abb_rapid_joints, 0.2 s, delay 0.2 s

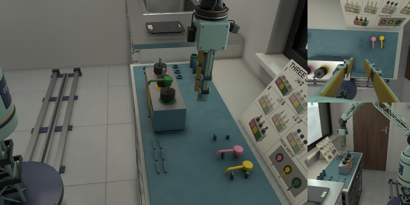R joints 29 47 87 0 47 -12, 797 -420 229, 0 1 -100, -29 -96 -1, 46. Torso joints 224. Base. Camera 413 -1088 716, 26 77 -58, 95 -31 0
MoveAbsJ [28.8,47.2,86.7,0.3,46.5,-12.1], vmax, fine, tool0;
g_MoveTo 46.3;
Set_torso [224.0];
Set_base [0.0,0.0,0.0];

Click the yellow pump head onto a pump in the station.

MoveAbsJ [31.7,55.0,74.6,0.0,49.8,-31.7], vmax, fine, tool0;
Set_base [0.1,0.2,0.0];
